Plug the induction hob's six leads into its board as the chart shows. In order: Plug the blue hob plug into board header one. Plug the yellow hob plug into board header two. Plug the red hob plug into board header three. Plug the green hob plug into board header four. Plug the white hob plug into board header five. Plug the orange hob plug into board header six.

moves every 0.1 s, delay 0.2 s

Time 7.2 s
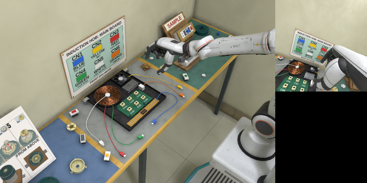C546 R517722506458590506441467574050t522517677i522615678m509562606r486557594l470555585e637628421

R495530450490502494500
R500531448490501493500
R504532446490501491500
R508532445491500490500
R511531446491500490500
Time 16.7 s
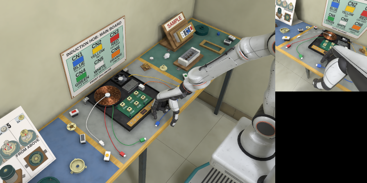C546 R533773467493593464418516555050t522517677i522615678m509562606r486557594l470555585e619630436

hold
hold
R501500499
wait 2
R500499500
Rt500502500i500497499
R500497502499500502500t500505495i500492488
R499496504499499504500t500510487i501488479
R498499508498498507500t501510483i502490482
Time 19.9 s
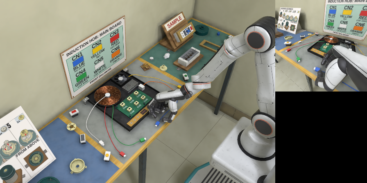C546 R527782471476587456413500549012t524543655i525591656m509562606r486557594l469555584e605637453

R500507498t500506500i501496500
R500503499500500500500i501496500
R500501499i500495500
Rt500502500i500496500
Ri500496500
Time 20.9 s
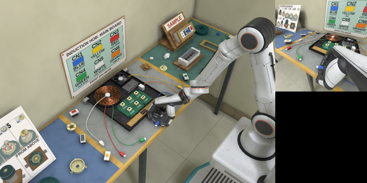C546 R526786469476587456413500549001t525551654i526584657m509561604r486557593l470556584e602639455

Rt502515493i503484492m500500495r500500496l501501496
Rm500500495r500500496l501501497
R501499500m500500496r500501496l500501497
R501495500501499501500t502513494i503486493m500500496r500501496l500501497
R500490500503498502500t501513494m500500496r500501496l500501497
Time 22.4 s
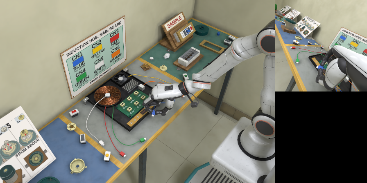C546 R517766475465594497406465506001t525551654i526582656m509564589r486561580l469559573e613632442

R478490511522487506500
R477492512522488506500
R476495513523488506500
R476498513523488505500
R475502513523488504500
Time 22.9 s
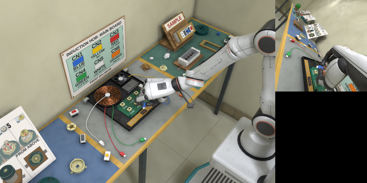C546 R504760483453585525413461468001t525551654i526582656m509564589r486561580l469559573e608634444

R475504514523489504500
R475508514524489504500
R476511514524490504500
R478515514522491503500
R480517513520492503500
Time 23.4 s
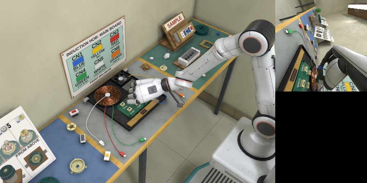C546 R489762491440565547426478437001t525551654i526582656m509564589r486561580l469559573e597640451

R484518511514494502500
R488517509508496501500
R493511506
R498506503501500500500
hold
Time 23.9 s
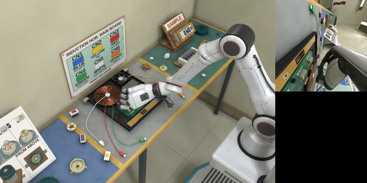C546 R479770498432549555435494425001t525551654i526582656m509564589r486561580l469559573e586648458

R501500500
hold
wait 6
R502500500
R502502499501500499500
R502504499502500498500
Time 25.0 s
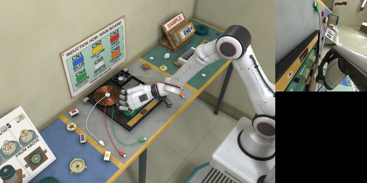C546 R479771499433549555434495425001t525551654i526582656m509564589r486561580l469559573e586649458

R501504500
R501503501499500500500
R501502501
R501502500498500501500
R501503500497500501500
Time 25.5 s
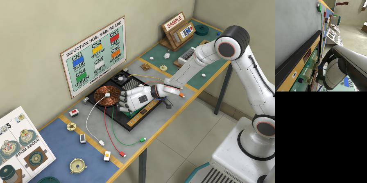C546 R479774499433550556434496425001t525551654i526582656m509564589r486561580l469559573e585650459

R502504500497500500500
R502504500498500500500
hold
hold
hold
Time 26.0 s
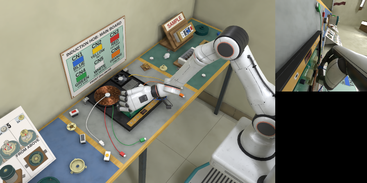C546 R479774499433551554434493425001t524551654i526583656m509564589r486561580l469559573e584651460

hold
R502504500498501500500t502513494i503486493
R502506501496501500500t502514494
R502508501496500501500i503485493
R502508501497500501500
R502509501
R501507501
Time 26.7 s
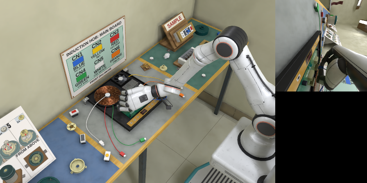C546 R479776499432553551434488426001t523551654i526583657m509564589r486561580l469559573e584652461

hold
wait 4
R501504501500499500500t504512495i502486493m500500501r500500501
R501503500500498500500t503505498i500493496m500498507r500499502l500500504
R502501500500497500500t502498501i499501499m500501510r500497509l502496507
R503499499t503496501i500503500m500499513r500497512l501498506
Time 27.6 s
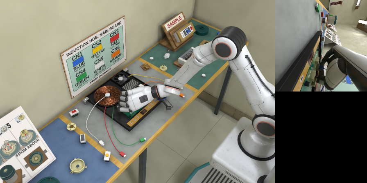C546 R479776499432553551435488425001t522551653i526583657m509564590r486560580l469559573e583653462

R504497497500498500500t502493501i499506500l500499503
R507495495499499500500i500503500m500498506r500500505l500499502
R512489494498500497500t500495501i499504500l500500502
R517483493496499494500l500500502
R521478499493498491500t500499500l500500503
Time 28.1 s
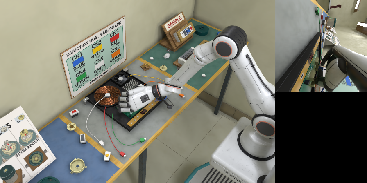C546 R481775497431554548437488423009t525544654i525589657m509562605r486557593l470556581e586650461

R525478506491497487500
R527479512490497485500l501500502
R529483517489497484500l501500501
R531487520489496483500
R534489523488495482500
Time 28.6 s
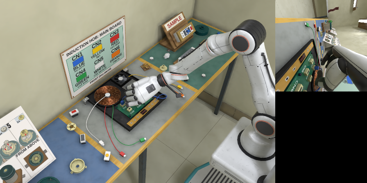C546 R494766498442573536439490422012t525543655i524591657m509561606r486557594l470556584e599641457

R536491526488495480500
R539493529487494478500
R541496531487494476500
R544499533487494474500
R545502534487494473500
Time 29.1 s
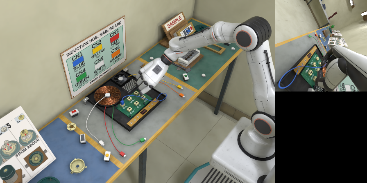C546 R514762510468594513444492417012t525543655i524591657m509561606r486557594l470556584e601645466

R545505534487494473500
R543509532488495474500
R541514531489495474500
R537519528491495476500
R532522525492495478500
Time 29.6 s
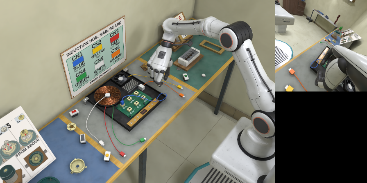C546 R537764525508599490450496413012t525543655i524591657m509561606r486557594l470556584e595661483

R526524519494496482500
R520528514496497487500
R514525509498498492500
R507517504499499496500
R503508501
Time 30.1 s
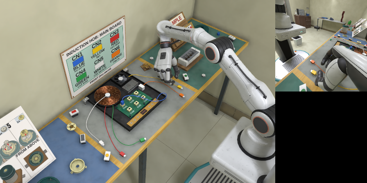C546 R555777537543588478456499410012t525543655i524591657m509561606r486557594l470556584e588694498

hold
hold
R500499499501500500500
R500499499
hold
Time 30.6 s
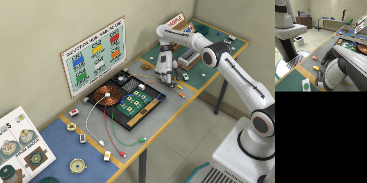C546 R556780538545586478457500410012t525543655i524591657m509561606r486557594l470556584e588696499

hold
hold
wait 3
R503502497
R506504494
R509507492
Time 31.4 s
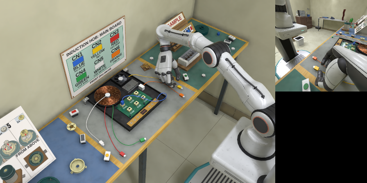C546 R556781537545586478456500410012t525543655i524591657m509561606r486557594l470556584e588695499

R510509492
R507510493
R504509495t500503500i501497500
R502506498t500505500i501495500
R501503499i501495500
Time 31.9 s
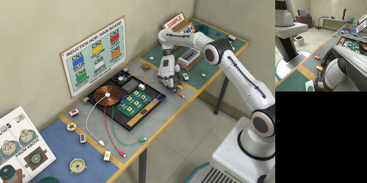C546 R560786534546586478457500410011t525544655i525590657m509561606r486557594l470556584e589691498

Rt500503500i500495500
R501501499i500495500
Rt499502500i500495500
Rt499501499i500497499
Rt500508497i501491496m500500496r500500497l500500497
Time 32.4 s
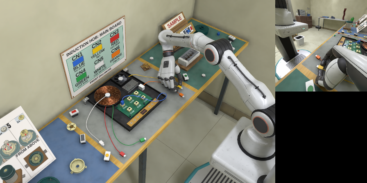C546 R560786534545587478456500410003t525548655i525583657m509561606r486557594l470556584e589691498

Rt501515493i503486492m500499495r500500496l501500496
Rt501517493i503484492m500500495r500500496l501501496
Rm500500495r500500496l501501496
Rm500500495r500500496
Rm500500496r500501496l500501497
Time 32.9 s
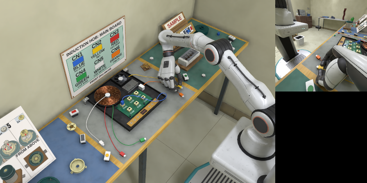C546 R560787534545587478456500410000t525549654i526581656m509561599r486557589l470557579e589691498

Ri503484491m500500496r499501496l500501497
R500495499m500500496r499501496l500501497
R499488498501500501500m500501496r500501496l500501497
R495476496503501506500t502515493i503485492m500501497r500501497l500501497
R490466493506502511500t502510496i502489495m500501497r500501497
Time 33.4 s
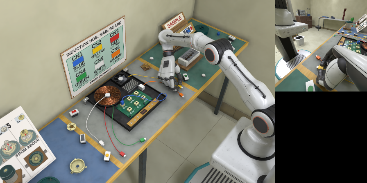C546 R560785534545587479456500410000t524550654i526581656m510561592r486558582l469558574e589689497

R483464490509503515500t501508497i501491496m500502498r499502498l500501498
R478466487511504519500t502510496i502489495l500501499
R473470485512504522500t502512495i503488494r499502499
R468474483513504524500t502514494i503486492
R463479481514504524500t502516493i503485491r500501500
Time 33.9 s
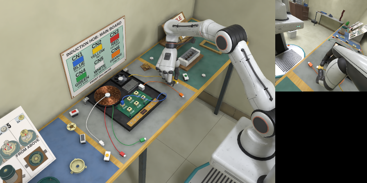C546 R550770530521597491452502412002t524549654i526581657m510564589r486560579l469560572e595667488

R461483480515504524500t502517493i502484491
R460487479516504525500
R459491478516503525500
R461495480516503524500
R462499482516503522500
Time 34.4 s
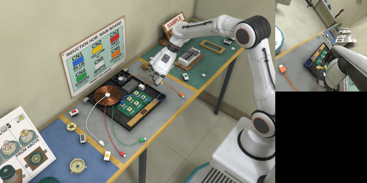C546 R527761521478596519444504417001t523550654i526581657m510564589r486561579l469560572e604645468

R465501483515503520500
R467504484514502519500
R471506487513502518500
R472509489513502517500
R472513491512502515500
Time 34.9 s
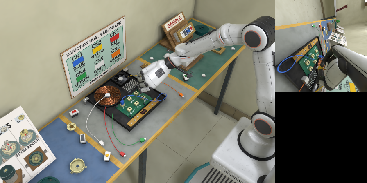C546 R504761513447571547438506422001t523550654i526581657m510564589r486561579l469560572e605638455

R473518493510501513500
R477521494508501509500
R481521495505500506500
R487515495503500504500t503517492i503482490
R494508496
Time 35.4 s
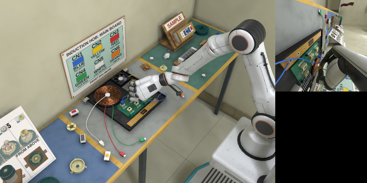C546 R490769510438552559435507425001t523550654i526581657m510564589r486561579l469560572e594645459

R499502496
Rt503513495i503487493r500501499
Rt502508497i502491496m500501499
hold
R500499500
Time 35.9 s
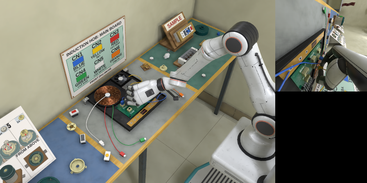C546 R489771509437550559434507425002t523550654i526581657m510564589r486562579l469560572e591646460

Rm500499501
hold
R501499500
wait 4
Rt502507497i501492496
hold
hold
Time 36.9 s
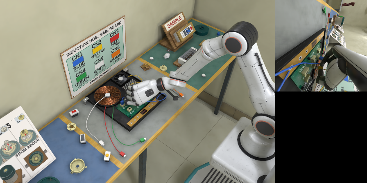C546 R488771509437550559435506425002t523550654i526581657m510564589r486562579l469560571e591646460

Rt501507498
hold
hold
Ri501493496
hold
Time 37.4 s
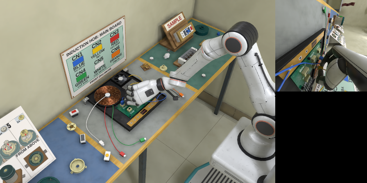C546 R488772509437550559435506425002t524549655i526581657m510564589r486562579l469560571e591646460

hold
R501500500498500502500
R500502499495501504500
R500503499494501505500
R500502500t502508497i502492496
R501501500499500501500t502507497
R501501500i501493497
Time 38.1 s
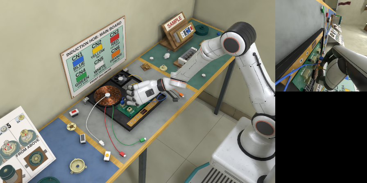C546 R488773508435550557434499425002t523549655i526581657m510564589r486562579l469560571e590648462

R501501500
R501501500499500501500
R501501500498500501500
R501501500
R501501500499500500500t501508497i501492496
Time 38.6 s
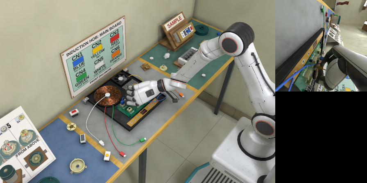C546 R488774509434551556434497425002t524549654i526581657m510564589r486562579l469560571e590649463

R501501500t502509497i502490495
R501501500499500500500t502510496i502489494
R501502501498499501500t502512496i502488494
R501503501t503513495i503487493
R501502501499499500500i503486493
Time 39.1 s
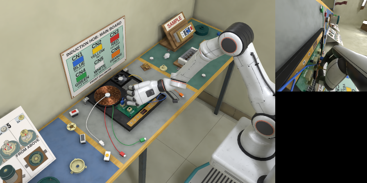C546 R488774509434552555434495425002t523550654i526581657m510564589r486562579l469560571e589650464

R501502500
hold
hold
hold
R501504500499499500500t503514494i502485492
R502506501497497501500t503515493i502484491
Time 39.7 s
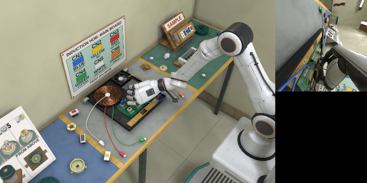C546 R488774509433552553435493424001t523550654i526581657m510564589r486562579l469560571e589650465

R502507502496496501500
R502508502497497500500
R502508501498498500500
R501508500
hold
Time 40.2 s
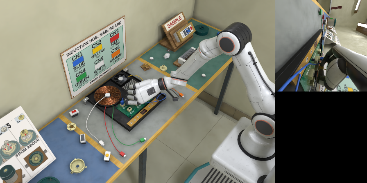C546 R488776509430553548439489422001t522550654i525582657m510564589r486562579l469560571e589652468

hold
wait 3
R501504500500499500500t504513495i503485492m500500501r500499501l501499502
R502502500500498500500t504506498i502493496m499499507r500497506l500500504
R502500500500497500500t503499500i500502498m499498512r500497511l501497509
R503498499500497500500t503498501i500503499m499501511r500497510l501497507
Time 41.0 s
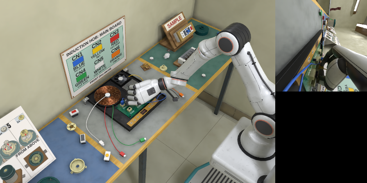C546 R488776509429554546440489421001t522551654i526582657m509563592r486560581l469559574e589653469

R505497497t502493501i499506499m500497506r500500505
R506494494500499500500t501495501i499504500m500499505r500500503l500500502
R509488488498500497500t500495500i499505500m500500503r500500503l500500502
R510480480496501492500l500500502
R508473471493501486500m500501501l501500502
